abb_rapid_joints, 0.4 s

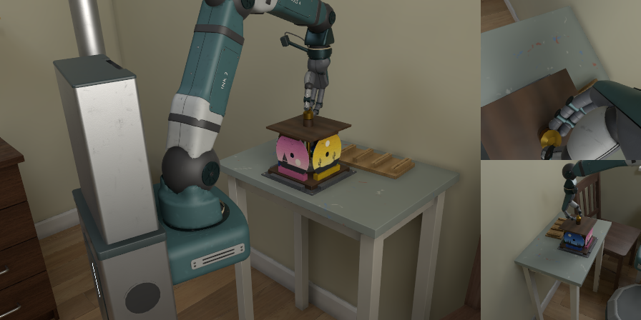R joints -24 20 89 71 -9, 481 197 191, -50 -33 -80, 67 44 -60, 22, tips 15 27 124, 23 62 125, 7 66 126. Torso joints 475. Base. Camera -214 -798 565, 40 83 -39, 89 -46 -6
MoveAbsJ [-23.9,20.2,88.6,71.3,-9.2], vmax, fine, tool0;
g_MoveTo 21.9;
Set_thumb [14.8,27.0,124.2];
Set_index [23.5,62.3,124.6];
Set_middle [6.8,65.6,125.7];
Set_torso [475.4];
Set_base [0.0,0.0,0.0];

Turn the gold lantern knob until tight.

MoveAbsJ [-20.4,16.5,93.9,69.5,37.3], vmax, fine, tool0;
g_MoveTo 6.9;
Set_thumb [16.6,39.7,121.2];
Set_index [22.8,59.6,123.8];
Set_middle [6.1,57.1,123.1];
Set_base [-0.1,0.0,0.0];
